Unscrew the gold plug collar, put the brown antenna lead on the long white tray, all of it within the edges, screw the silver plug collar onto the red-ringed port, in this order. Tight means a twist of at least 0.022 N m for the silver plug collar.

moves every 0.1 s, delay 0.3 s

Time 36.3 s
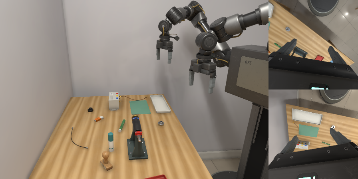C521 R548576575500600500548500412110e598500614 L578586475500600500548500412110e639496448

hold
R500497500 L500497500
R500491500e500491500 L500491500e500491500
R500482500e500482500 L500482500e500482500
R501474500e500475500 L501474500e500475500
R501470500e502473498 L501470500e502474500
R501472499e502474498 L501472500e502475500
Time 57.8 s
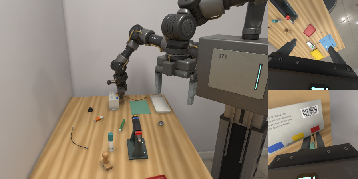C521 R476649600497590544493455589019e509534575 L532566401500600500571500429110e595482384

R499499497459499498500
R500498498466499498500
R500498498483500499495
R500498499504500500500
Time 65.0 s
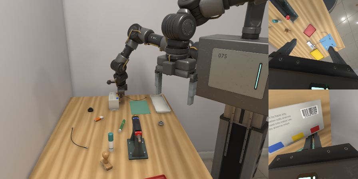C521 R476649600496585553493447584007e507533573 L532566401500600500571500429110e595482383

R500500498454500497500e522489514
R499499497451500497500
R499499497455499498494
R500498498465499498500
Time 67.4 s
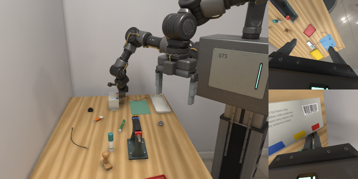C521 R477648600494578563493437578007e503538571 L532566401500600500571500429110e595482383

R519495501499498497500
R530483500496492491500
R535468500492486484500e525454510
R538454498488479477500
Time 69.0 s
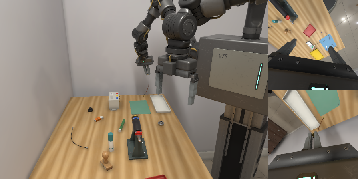C521 R528604597527595516406523525007e540486569 L532566401500600500571500429110e595482383

R521495497492490495500e488494489
R512497498495495497500e490496493
hold
hold
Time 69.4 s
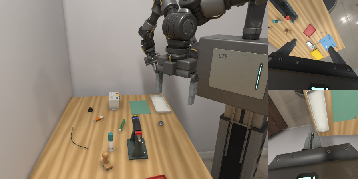C521 R543601595535594504407535494007e542482565 L532566401500600500571500429110e595482384

hold
hold
hold
R500500500
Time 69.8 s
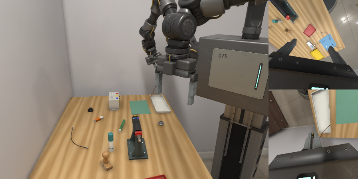C521 R544601595536593502407536492007e541482564 L532566401500600500571500429110e595482383

hold
hold
hold
hold
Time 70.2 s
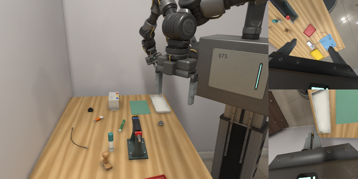C521 R544601595536593502407536492007e541482564 L532566401500600500571500429110e595482383

hold
hold
hold
hold
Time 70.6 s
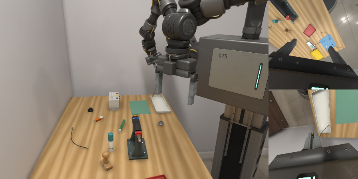C521 R544601595536593502407536492007e541482564 L532566401500600500571500429110e595482383

hold
hold
hold
hold
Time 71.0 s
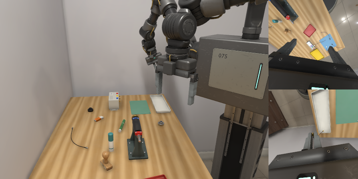C521 R544601595536593502407536492007e541482564 L532566401500600500571500429110e595482383

hold
hold
hold
hold
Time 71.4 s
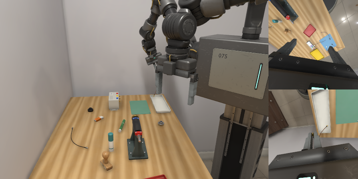C521 R544601595536593502407536492007e541482564 L532566401500600500571500429110e595482383

hold
hold
hold
hold
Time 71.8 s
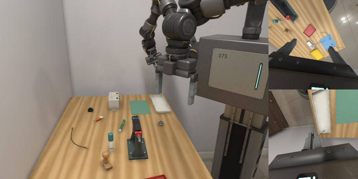C521 R544601595536593502407536492007e541482564 L532566401500600500571500429110e595482383

hold
hold
hold
hold
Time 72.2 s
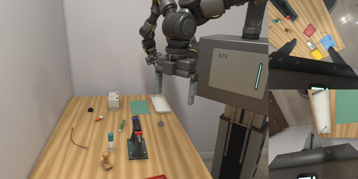C521 R544601595536593502407536492007e541482564 L532566401500600500571500429110e595482383

hold
hold
hold
hold
